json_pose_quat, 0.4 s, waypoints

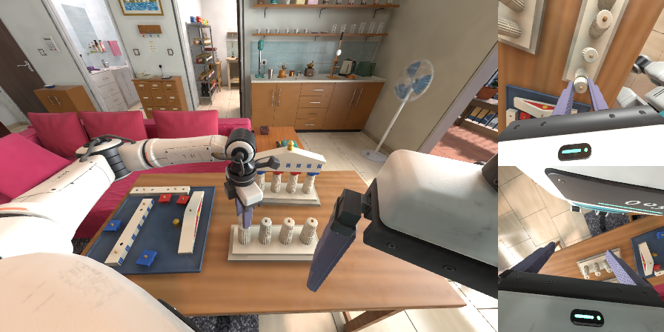R 248 -61 374, 0 0 -100, 1 100 0, 128. L 408 203 151, 0 0 -100, -57 -82 0, 34. Base. Camera 146 41 594, 69 38 -61, 48 -88 0
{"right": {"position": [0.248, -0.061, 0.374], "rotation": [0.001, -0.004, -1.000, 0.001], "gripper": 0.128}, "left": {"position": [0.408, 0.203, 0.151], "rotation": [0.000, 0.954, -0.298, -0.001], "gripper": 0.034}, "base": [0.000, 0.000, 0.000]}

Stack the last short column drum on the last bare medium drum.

{"right": {"position": [0.248, -0.060, 0.374], "rotation": [0.000, 0.000, -1.000, 0.000]}, "left": {"position": [0.408, 0.203, 0.147], "rotation": [0.001, 0.954, -0.299, 0.000], "gripper": 0.020}}
